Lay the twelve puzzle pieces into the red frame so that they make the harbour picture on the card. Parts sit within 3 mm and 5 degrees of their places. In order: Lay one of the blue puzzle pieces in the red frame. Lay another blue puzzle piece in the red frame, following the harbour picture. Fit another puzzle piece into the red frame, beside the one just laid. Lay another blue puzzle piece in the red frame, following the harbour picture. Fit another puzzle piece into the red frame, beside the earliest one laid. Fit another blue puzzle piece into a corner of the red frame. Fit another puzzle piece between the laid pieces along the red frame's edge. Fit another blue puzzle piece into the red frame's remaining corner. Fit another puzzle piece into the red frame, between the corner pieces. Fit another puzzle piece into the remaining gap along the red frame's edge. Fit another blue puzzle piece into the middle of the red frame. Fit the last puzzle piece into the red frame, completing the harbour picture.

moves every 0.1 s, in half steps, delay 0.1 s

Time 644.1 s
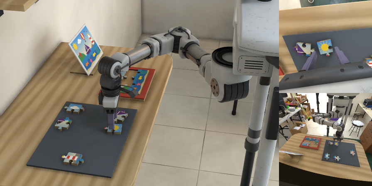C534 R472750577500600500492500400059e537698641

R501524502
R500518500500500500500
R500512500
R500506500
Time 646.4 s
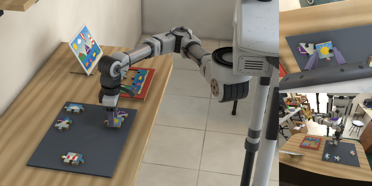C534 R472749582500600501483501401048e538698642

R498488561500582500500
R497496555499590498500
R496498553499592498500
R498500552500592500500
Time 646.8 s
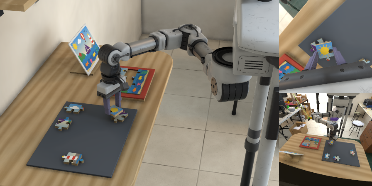C534 R472746595501600500430500428048e546696645

R498500552502592499500
R496500553500590500500
R496500553500590500500e522500505
R498502552500592500500e522502505
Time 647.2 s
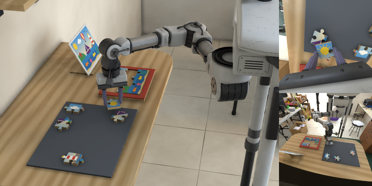C534 R471746606500600500401500487048e552695646

R498500552502592499500e520496504
R496500553502592499500e520496504
R496500553502592499500
R496500553500592500500
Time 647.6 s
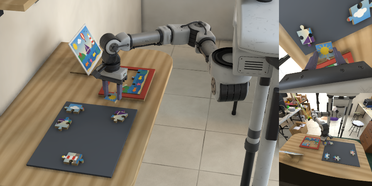C534 R471746618500600500415500553048e556694647

R498500552500592500500
R499502554502592499500
R499502554502592499500
R496502553500588500500
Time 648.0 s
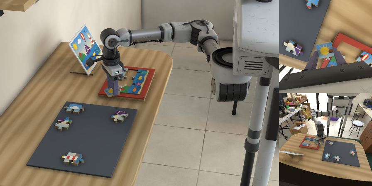C534 R470747629500600501467499594048e559693647

R497504555500580500500e503506501
R497506555500560500500
R498510552500538500500
R499512540502518499500
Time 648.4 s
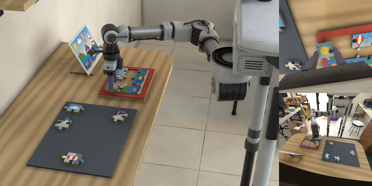C534 R470747641500600501518499598048e560694647

R499512525
R499512512
R499510503
R500506500
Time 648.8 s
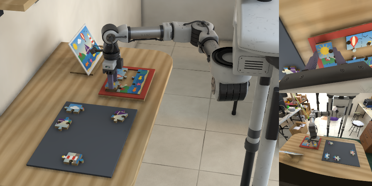C534 R470750645501600501523498597048e560694647

hold
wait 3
R500502500
R502504499498498501500
R502506499
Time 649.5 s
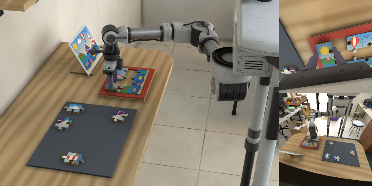C534 R470751645501600501523499597048e560695647

R500506500
R500506500
R500508500
R500508500
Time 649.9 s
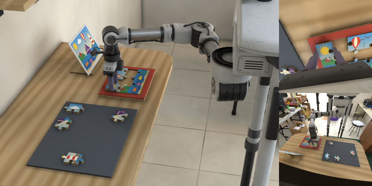C534 R470752645500600501522499598048e560696648

R500510500
R500510500
R499508498
hold
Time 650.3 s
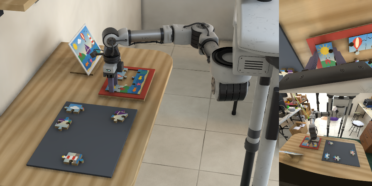C534 R470754645500600501522499598048e560697648

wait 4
R500502500500500500510
R500502500500500500507
hold
hold
hold
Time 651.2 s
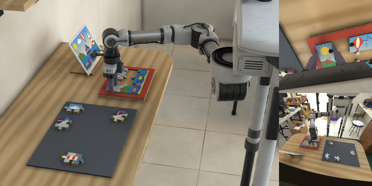C534 R470754645500600501522499598051e560697648

hold
R500490500
R499474498
R493466477
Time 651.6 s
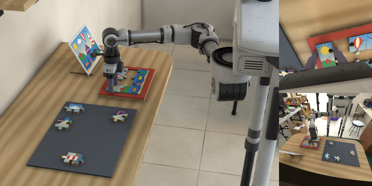C534 R470753645500600501522499598055e560697648

R483468441
R474478408500500500504
R470488388
R467494378
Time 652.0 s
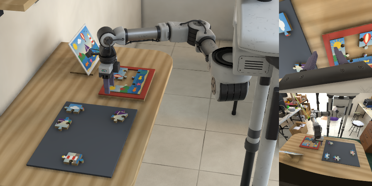C534 R466747631500600501522499598055e556693647

R468498376499502498500
R469500378e431506480
R467500378e423506472
R467500378
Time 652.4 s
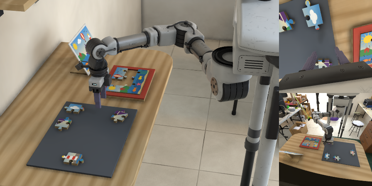C534 R459747605501600501523499597059e542692643

R467500378
R467498378498502501500
R467500378
R467500378
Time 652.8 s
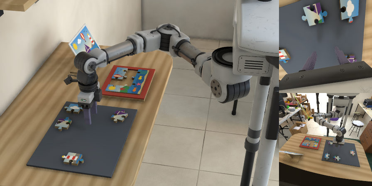C534 R451747578500600501524499597059e525691635

R467500378
R468500380
R469500387e431506429
R474502402500502500500
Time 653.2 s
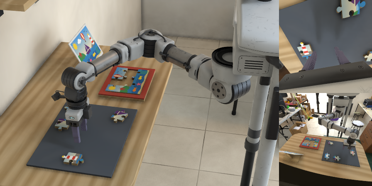C534 R444747553500600500524499597059e508690621

R480504425
R486504447498500501500
R491506467
R493508481
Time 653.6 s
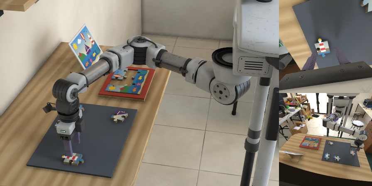C534 R440747538500600500524500597059e498691609

R497510493500500500500
R499508498
hold
hold
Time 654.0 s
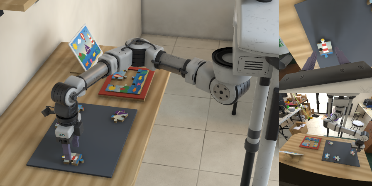C534 R440749536500600500525500597059e496692607

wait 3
R502510499501500502500
R501522497
R501526497503500501500
R499522498
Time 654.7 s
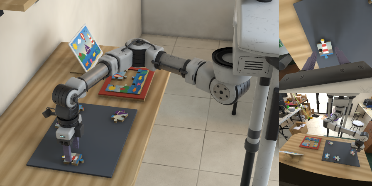C534 R440751536499600500524500597059e496693607

R500516500
R498512501
hold
hold
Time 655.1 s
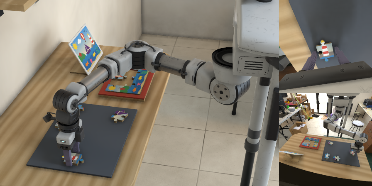C534 R440755536499600501524499597059e496695606

R502500499500500500460
R502500499500500500460
R500500500500500500460
hold
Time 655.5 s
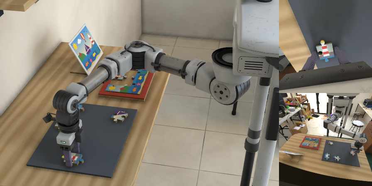C534 R440755536499600501524499597059e496695606

R500500500500500500460
R500500500500500500490
R500500500500500500490
R500500500500500500490
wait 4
R501482502
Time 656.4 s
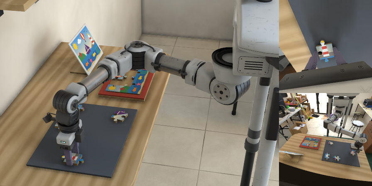C534 R440755536499600501524499597048e496695606

R502464508
R511456537
R523462569
R533474599
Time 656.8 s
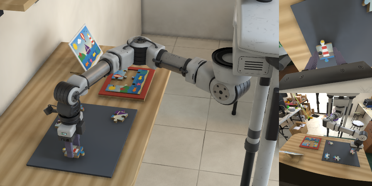C534 R441748541499600502525499597048e498692609

R538486613
R540496618
R540498618500498500500
R541500620
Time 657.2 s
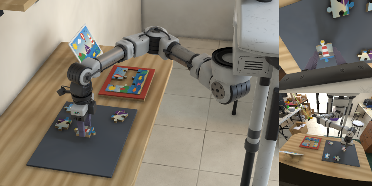C534 R449746565499600501524499597048e513690625

R541500620e590508559
R540500618e588512551
R540500618
R541500620
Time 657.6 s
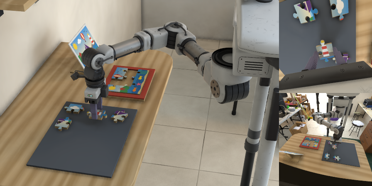C534 R458746590499600501524499597048e532691639

R541500620
R538500619
R538500619
R541500620502498499500
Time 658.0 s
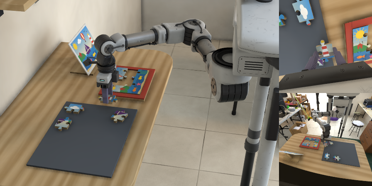C534 R467746616499600501524499597048e551692646

R541500620
R539500621
R538502619
R540502618
